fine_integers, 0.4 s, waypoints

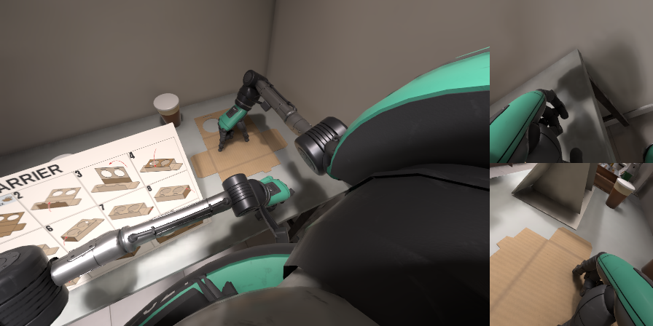R 474 -299 14, -20 3 -98, 17 99 -1, 62, tips 15 -6 125, 15 99 126, 6 44 75, -10 41 66, -21 39 60. L 199 -246 44, 0 0 -100, -2 100 0, 29, tips 16 -16 107, 16 -77 107, 6 -43 74, -10 -40 66, -21 -39 59. Base. Head -36 54. Camera 79 -43 593, 44 -34 -83, -59 -81 3
47386,-29899,1434,-2513,-29320,-157,6198,1531,-554,12470,1540,9931,12578,598,4356,7458,-966,4063,6614,-2073,3885,5973,19857,-24566,4367,352,-31401,-18,2888,1587,-1630,10687,1644,-7689,10716,600,-4348,7424,-960,-3998,6603,-2149,-3889,5947,0,0,0,-6276,9429

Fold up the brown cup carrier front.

47422,-29913,761,-2517,-29369,-148,3865,1605,1366,12651,1583,8206,12791,598,4356,7158,-966,4063,6314,-2073,3885,5673,19865,-24571,4370,351,-31400,-19,2894,1645,-1606,10677,1644,-7701,10720,601,-4350,7474,-965,-3998,6611,-2133,-3890,5954,-1,2,1,-6276,9427
